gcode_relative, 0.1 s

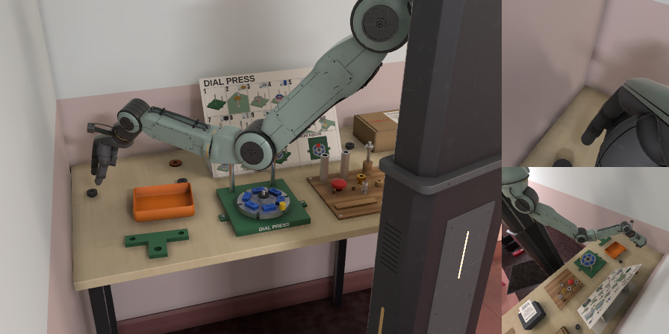R 705 436 844, 5 37 -93, 99 -13 0, 24, tips 19 26 148, 20 86 150, 8 52 90, -13 48 80. Base. Camera -690 768 1588, 76 -45 -47, -52 -85 -1

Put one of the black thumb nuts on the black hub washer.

G91 G1 X0.3 Y5.1 Z-10.9 A0.0 B0.0 C0.0 S23.5
